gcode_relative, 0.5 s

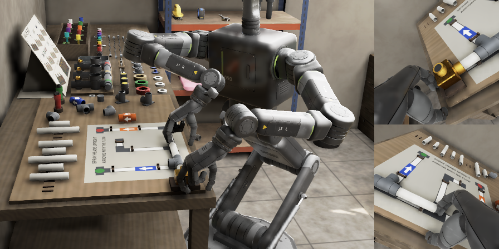R 427 37 891, 13 16 -98, 76 -65 0, 42, tips 15 18 125, 19 76 125, 6 75 125, -10 40 66, -21 39 60. L 604 261 887, 1 1 -100, -79 62 0, 45, tips 15 -17 124, 20 -77 125, 7 -76 125, -10 -40 66, -21 -39 60. Base. Camera 1533 1039 1571, -69 -61 -38, -67 74 2

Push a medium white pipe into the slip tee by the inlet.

T1 G91 G1 X7.4 Y7.2 Z-0.6 A0.0 B0.0 C0.2 S41.8
T1 M100 (index) 1.1 0.4 0.8
T2 G91 G1 X-1.1 Y-1.1 Z0.3 A0.0 B0.0 C0.0 S44.1
T2 M100 (index) 2.0 0.3 0.7
